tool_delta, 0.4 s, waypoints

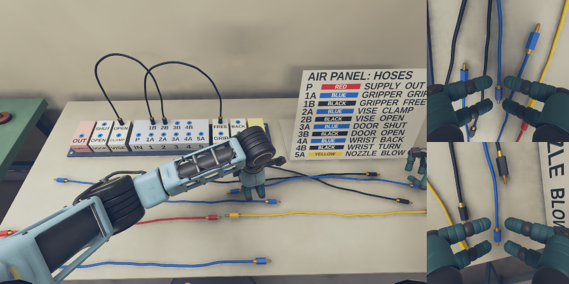R 611 593 288, -5 100 4, 26 -2 96, 15, tips 19 -16 109, 19 16 109, -19 16 109, -19 -17 109. L 105 594 269, 7 100 6, 20 4 -98, 13, tips 19 14 109, 19 -14 109, -19 -14 109, -19 14 109. Base. Head 0 54. Camera 643, 0 81 58, 100 0 0

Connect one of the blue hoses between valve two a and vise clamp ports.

R493498561503494498500t500500500i500500500m500500500r500500500 L495503559495491501499t500500499i500500499m500500500r500500500
